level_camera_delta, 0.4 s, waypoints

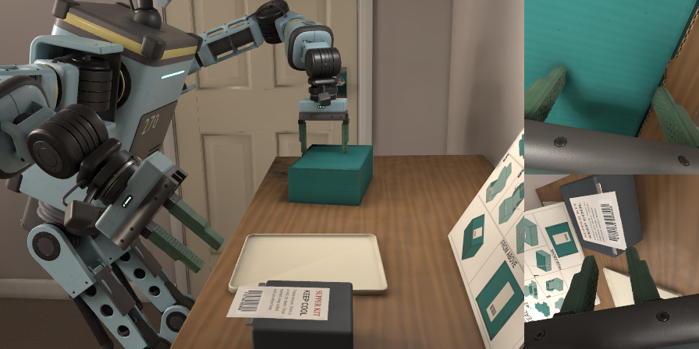R -84 259 615, 74 67 -12, -66 75 11, 30. L 140 296 1318, 0 100 0, -96 0 30, 91. Base. Camera 390, -1 26 97, 100 5 0

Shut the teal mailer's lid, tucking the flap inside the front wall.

R501500499499500500515 L508477510498500501459 B500500500
